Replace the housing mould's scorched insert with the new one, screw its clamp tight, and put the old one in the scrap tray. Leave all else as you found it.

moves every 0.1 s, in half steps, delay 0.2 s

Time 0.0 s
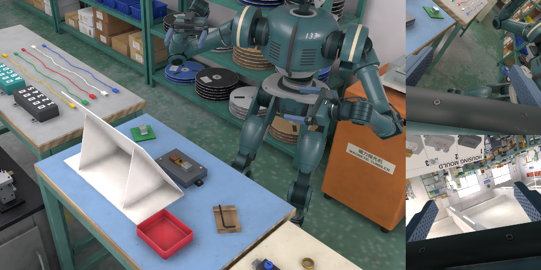C535 R485650596475529408596493472110e475698680 L576676547423523560548460578110e665704558

hold
B504498496
B513493485
B525486470
B536480457
B545475446
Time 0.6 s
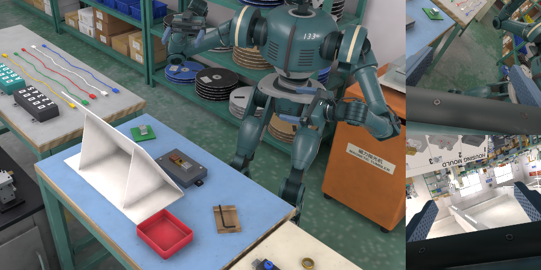C535 R478650597471529409594493467110e471698682 L567676545426523563552461576110e655704552

B550471439
B552469437
B551470439
B546473444
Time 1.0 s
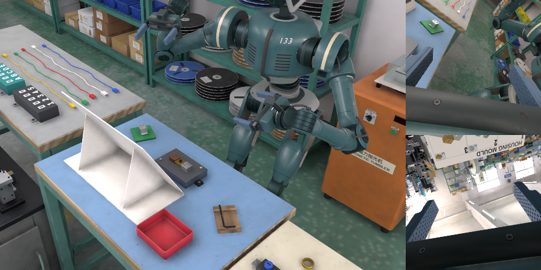C535 R449650606455529415587493451110e458698691 L527676539438523575564460565110e616704531

B539478452
B529484464
B517491479
B506497492
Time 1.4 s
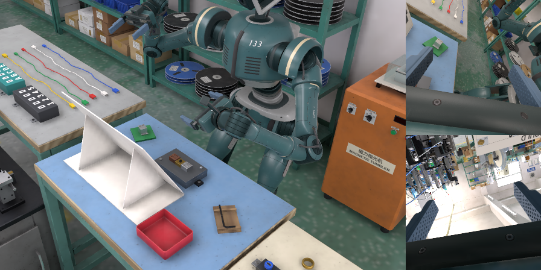C535 R426651618443529423579492439110e448698700 L494676540450523583573460555110e580704518

hold
hold
hold
hold
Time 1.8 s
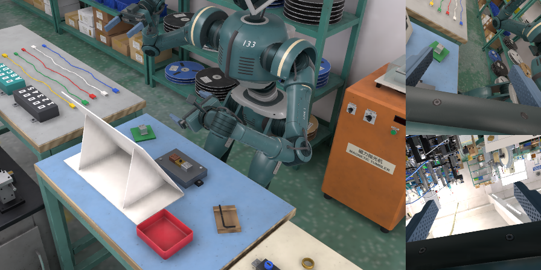C535 R425650619442529424578493438110e447698701 L491676540451523584574460554110e577704518

hold
R511512485504492489460 L504508489500492488460
R520524468509484475460 L509518475498482476460
R532536451515478465460 L513526464497472464460
R542544441517472457460 L518532455496466454460
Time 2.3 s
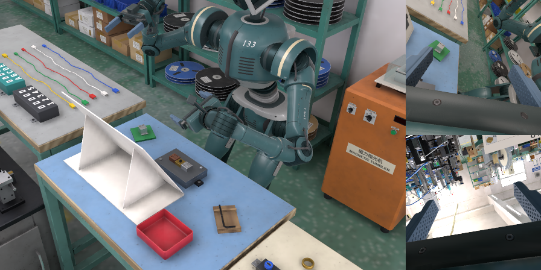C535 R426652617447534422580489441103e445695701 L492677539449526582569456557104e580703516

R547546437519468451460e470466472 L521536450496464450460
R547546437519466449460e469486446 L522536448497462448460
R548546435519466451500e472502427 L524536449497460448460
R549544438519466451500e477514418 L526536450496460450460
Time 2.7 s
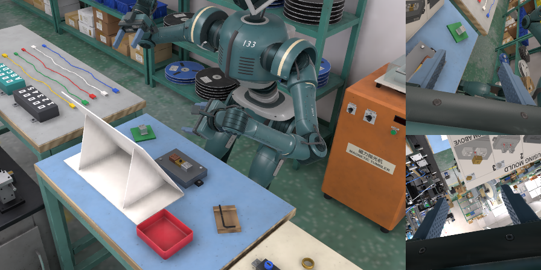C535 R434662604479556420584468456067e439687695 L496684529443547567534440572068e590695512

R548542440519466451500e484520411 L527536448494458453460
R548540440519466449500 L526536446493454455500
R549538441520468452500 L526536446494452458500
R547536441519468453500 L528536447495450460500
